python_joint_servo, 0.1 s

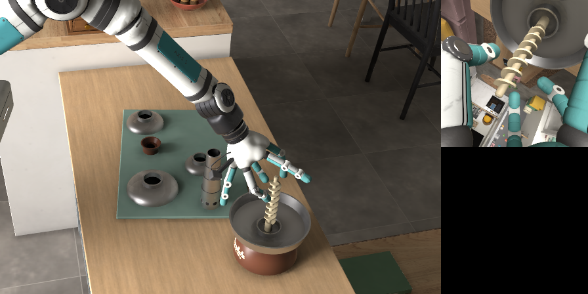R joints -8 46 92 -57 17 -12, 778 44 1010, 56 -16 -81, 30 96 1, 67, tips 0 -42 146, 112 -37 130, 24 33 147, -24 33 147, -112 -37 130. Torso joints 802. Base. Camera 564 -1076 2039, 6 77 -63, 100 -3 6
arm.servo_j([-0.144, 0.795, 1.606, -1.002, 0.289, -0.214])
arm.gripper.move(0.067)
arm.move_thumb(0.000, -0.042, 0.146)
arm.move_index(0.112, -0.037, 0.130)
arm.move_middle(0.024, 0.033, 0.147)
arm.move_ring(-0.024, 0.033, 0.147)
arm.move_little(-0.112, -0.037, 0.130)
torso.move(0.802)
base.move(0.000, 0.000, 0.000)

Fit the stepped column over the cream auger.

arm.servo_j([-0.160, 0.695, 1.683, -0.942, 0.313, -0.263])
arm.move_index(0.112, -0.037, 0.129)
arm.move_middle(0.024, 0.034, 0.146)
arm.move_ring(-0.024, 0.033, 0.146)
arm.move_little(-0.113, -0.037, 0.129)
